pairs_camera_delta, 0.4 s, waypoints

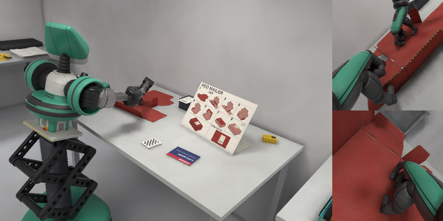R -213 -41 2119, -3 91 40, -72 -30 62, 25, tips 13 19 106, 17 74 105, 6 44 73, -10 41 65, -21 39 59. L -415 -100 2098, 24 80 55, -84 45 -30, 12, tips 16 -16 107, 20 -42 64, 6 -44 74, -10 -40 66, -21 -39 60. Base. Camera 858, 6 -91 -42

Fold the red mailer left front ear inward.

R: position x=-1 y=+17 z=+7 rotation rx=-0.7 ry=-0.2 rz=+0.5 grip=+3 thumb thumb_x=+3 thumb_y=-2 thumb_z=+1 index index_x=-1 index_y=+2 index_z=+2 middle middle_x=+0 middle_y=+0 middle_z=+0 ring ring_x=+0 ring_y=-1 ring_z=-1 little little_x=+0 little_y=+0 little_z=+0 | L: position x=+29 y=-9 z=+8 rotation rx=-1.0 ry=+10.2 rz=+4.3 grip=-1 thumb thumb_x=+0 thumb_y=-1 thumb_z=+0 index index_x=+0 index_y=+0 index_z=-1 middle middle_x=+0 middle_y=+0 middle_z=+0 ring ring_x=+0 ring_y=+0 ring_z=+0 little little_x=+0 little_y=+0 little_z=+0 | base forward=+0 left=+0 turn_left=+0.0
